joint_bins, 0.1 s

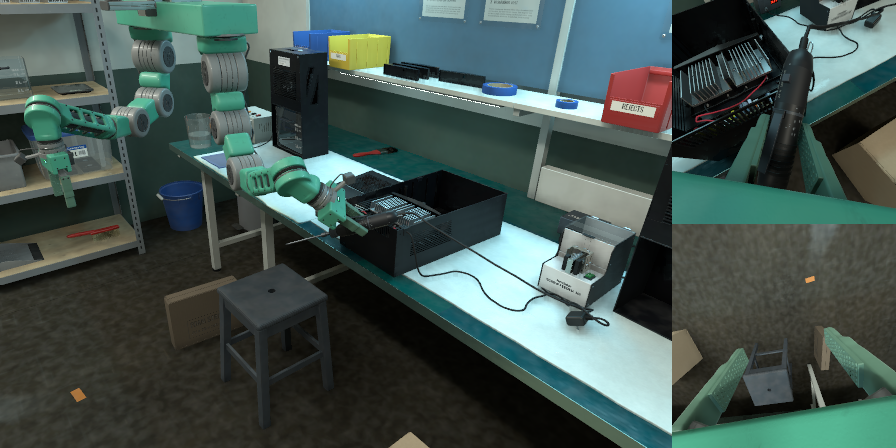R joints -34 14 50 48 120 148 154, 470 76 898, 0 0 -100, 0 -100 0, 104. L joints 73 8 28 77 90 119 2, -22 808 905, -69 35 -63, 64 70 -32, 37. Torso joints 238. Base. Camera 800 1557 1454, -62 -65 -44, -72 69 1

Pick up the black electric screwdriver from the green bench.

128 128 128 128 128 128 128 255 135 124 131 137 144 124 121 64 128 128 128 128
